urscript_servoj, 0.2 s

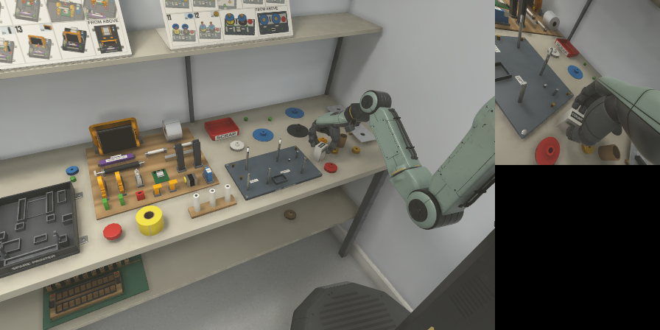R joints -3 -1 117 16 -82 -25, 528 94 66, 0 0 -100, 86 51 0, 39, tips 19 27 149, 31 85 150, 8 85 150, -13 48 80. Torso joints 627. Base. Camera -263 606 747, 72 -21 -67, -23 -97 6
servoj([-0.0441, -0.0254, 2.0379, 0.2868, -1.4297, -0.4424])
rq_move(168)
set_thumb([0.019, 0.027, 0.149])
set_index([0.031, 0.085, 0.150])
set_middle([0.008, 0.085, 0.150])
set_ring([-0.013, 0.048, 0.080])
set_torso([0.627])
set_base([0.000, 0.000, 0.0000])

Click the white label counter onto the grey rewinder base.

servoj([-0.0443, -0.0321, 2.0216, 0.2875, -1.4058, -0.4482])
rq_move(184)
set_thumb([0.020, 0.034, 0.148])
set_index([0.030, 0.082, 0.150])
set_middle([0.008, 0.082, 0.149])
set_ring([-0.013, 0.048, 0.079])
